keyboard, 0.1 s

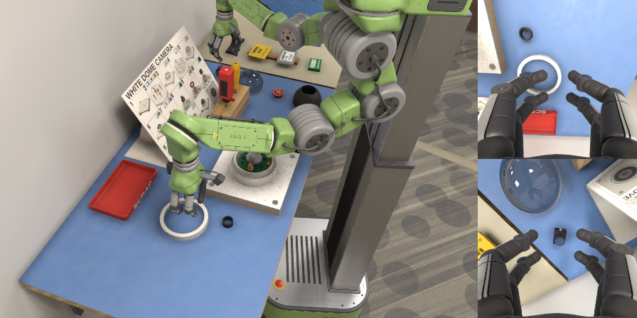R -34 925 1434, 1 100 -2, -83 0 -56, 52, tips 19 -34 146, 18 34 146, -18 33 146, -18 -34 147. L -106 873 671, 0 100 0, -31 0 -95, 27, tips 19 22 147, 18 -22 146, -18 -21 146, -18 22 147. Base. Camera 1042, 1 72 69, 100 -2 0

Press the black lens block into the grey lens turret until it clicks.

R> a6 f9 w8 e3 x1
